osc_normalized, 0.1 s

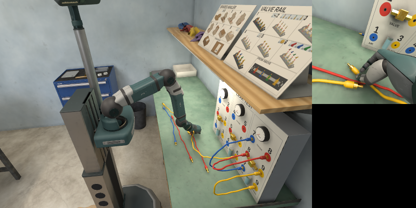R 588 223 16, 6 40 -92, 99 -14 1, 4, tips 18 31 124, 16 56 126, 6 43 75. Base. Camera 264 -769 909, 3 86 -52, 100 -7 -6

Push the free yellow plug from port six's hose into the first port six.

[0.003, -0.002, -0.002, 0.122, -0.035, -0.114, 0.92, 0.000, 0.000, 0.000, 0.002, -0.012, -0.006, 0.000, 0.000, 0.000, 0.000, 0.000, 0.000]
